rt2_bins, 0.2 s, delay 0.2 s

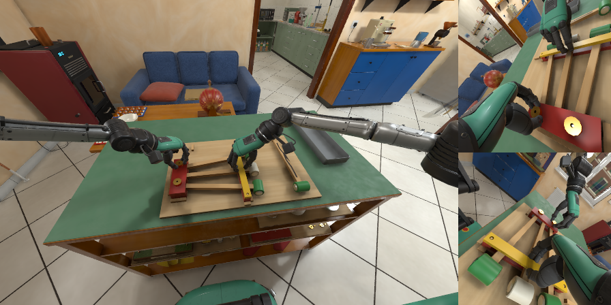R 491 -114 56, 0 6 -100, -1 100 6, 18, tips 15 30 124, 25 63 125, 7 63 125, -10 43 56, -22 42 51. L 529 106 65, 3 -3 -100, -69 72 -4, 18, tips 15 -31 124, 23 -62 125, 7 -65 125, -10 -42 56, -22 -41 51. Base. Head -8 37. Camera 146 -13 484, 70 -11 -71, -14 -99 2

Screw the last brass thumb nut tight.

0 128 128 128 128 128 128 246 128 128 128 128 128 128 128 128 128 128 128 128 128 128 128 128 129 128 128 128 77 247 128 126 127 128 128 128 128 128 128 128 128 128 128 128 128 128 128 128 128 128
